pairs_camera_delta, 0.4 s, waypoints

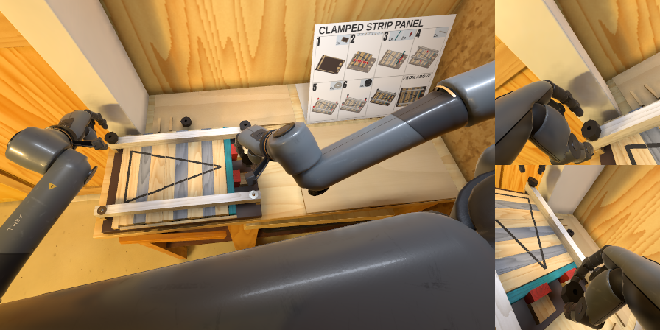R 6 -17 620, -2 45 89, -55 -75 36, 16, tips 18 24 123, 25 68 124, 6 45 64, -14 42 57. L -405 -81 656, 0 25 97, 28 93 -24, 26, tips 17 -17 124, 26 -76 125, 6 -43 75, -13 -40 66. Base. Head -12 63. Camera 679, 0 -45 -89

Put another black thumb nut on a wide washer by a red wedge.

R: position x=+10 y=+67 z=-24 rotation rx=+0.1 ry=-9.8 rz=-19.4 grip=-15 thumb thumb_x=+1 thumb_y=+11 thumb_z=-2 index index_x=-1 index_y=-12 index_z=-3 middle middle_x=+0 middle_y=+0 middle_z=+0 ring ring_x=+0 ring_y=-1 ring_z=+0 | L: position x=+0 y=+0 z=+0 grip=+1 thumb thumb_x=+0 thumb_y=+0 thumb_z=+0 index index_x=+0 index_y=+0 index_z=+0 middle middle_x=+0 middle_y=-1 middle_z=-1 ring ring_x=+0 ring_y=+0 ring_z=+0 | base forward=+0 left=+0 turn_left=+0.0 | head pan=-0.1 tilt=-0.2
